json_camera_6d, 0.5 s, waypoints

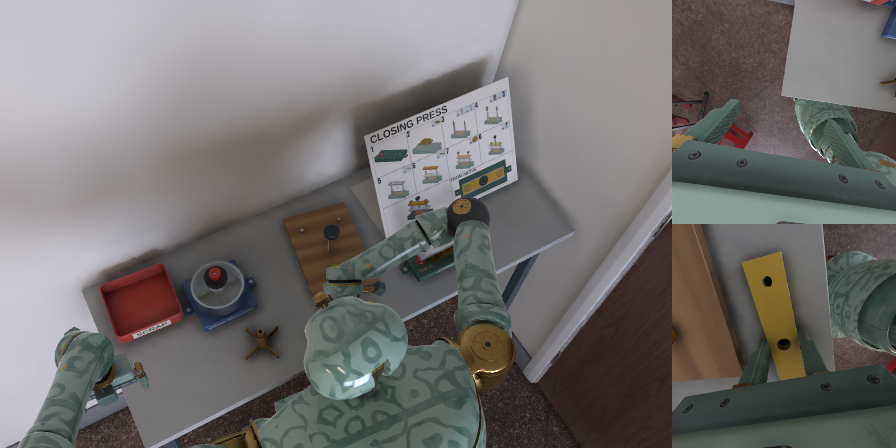R 13 231 1680, -3 53 85, 47 76 -46, 36. L -425 328 1345, -4 53 85, 91 -34 25, 110. Base. Camera 1559, 3 -53 -85
{"right": {"position": [0.013, 0.231, 1.680], "rotation": [0.885, -0.383, 0.265, 0.465, 0.757, -0.458], "gripper": 0.036}, "left": {"position": [-0.425, 0.328, 1.345], "rotation": [-0.417, -0.780, 0.467, 0.908, -0.336, 0.249], "gripper": 0.110}, "base": [0.000, 0.000, 0.000]}

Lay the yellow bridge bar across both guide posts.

{"right": {"position": [0.044, 0.200, 1.649], "rotation": [0.886, -0.381, 0.264, 0.463, 0.758, -0.459], "gripper": 0.001}, "left": {"position": [-0.425, 0.328, 1.346], "rotation": [-0.417, -0.780, 0.467, 0.908, -0.336, 0.249], "gripper": 0.110}, "base": [0.000, 0.000, 0.000]}
